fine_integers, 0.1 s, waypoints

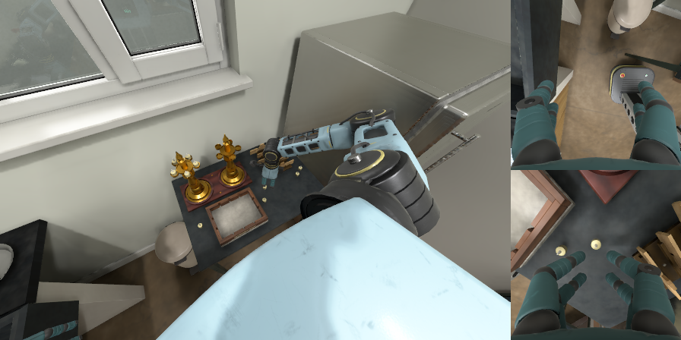R 369 -383 73, 0 1 -100, 55 -84 0, 28, tips 18 -22 131, 19 22 131, -19 22 131, -19 -22 131. L 338 393 210, 0 0 -100, 0 -100 0, 112, tips 19 66 131, 19 -66 131, -19 -66 131, -19 66 131. Base. Head -43 55. Camera 105 -49 765, 42 -39 -82, -68 -73 0
36851,-38348,7348,-30045,-9002,-4,2788,1825,-2176,13137,1857,2232,13129,-1857,2237,13092,-1857,-2227,13108,33827,39286,21000,31404,0,-31,11170,1857,6612,13103,1857,-6615,13100,-1857,-6615,13100,-1857,6615,13100,0,0,0,-7484,9571

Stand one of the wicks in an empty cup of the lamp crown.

36680,-38448,6930,-30064,-9004,-30,2817,1825,-2190,13142,1857,2267,13136,-1857,2268,13100,-1857,-2280,13091,33845,39307,20996,31405,0,-17,11170,1857,6612,13103,1857,-6615,13100,-1857,-6615,13100,-1857,6615,13100,13,67,7,-7431,9589
